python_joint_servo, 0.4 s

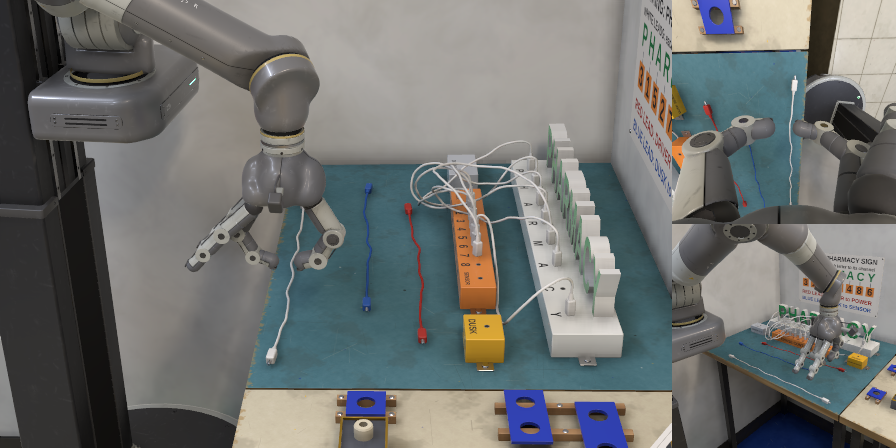R joints 93 57 68 120 130 -69 30, 413 -290 944, -2 -2 -100, -100 -6 2, 21, tips 0 -23 158, 30 125 156, 0 21 160, -30 124 158. Torso joints 838. Base. Camera 751 -1593 1660, -18 88 -44, 98 19 -3
arm.servo_j([1.618, 0.998, 1.193, 2.099, 2.264, -1.198, 0.531])
arm.gripper.move(0.021)
arm.move_thumb(0.000, -0.023, 0.158)
arm.move_index(0.030, 0.125, 0.156)
arm.move_middle(0.000, 0.021, 0.160)
arm.move_ring(-0.030, 0.124, 0.158)
torso.move(0.838)
base.move(0.000, 0.000, 0.000)

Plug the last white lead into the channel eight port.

arm.servo_j([1.633, 1.094, 1.095, 2.078, 2.153, -1.173, 0.456])
arm.move_thumb(0.000, -0.024, 0.157)
arm.move_ring(-0.030, 0.126, 0.156)
